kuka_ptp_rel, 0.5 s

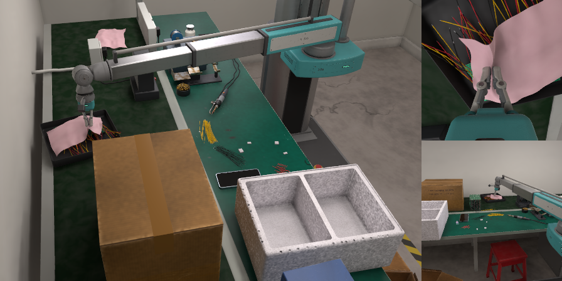R joints 81 311 312 12 -87 107, 271 -1092 813, 22 -2 -98, -15 -99 -1, 2. Torso joints 504. Camera 1736 -1051 1861, -74 24 -62, 28 96 3

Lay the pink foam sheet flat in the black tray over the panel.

GRIP(0.0)
SET_torso({t1 22.9})
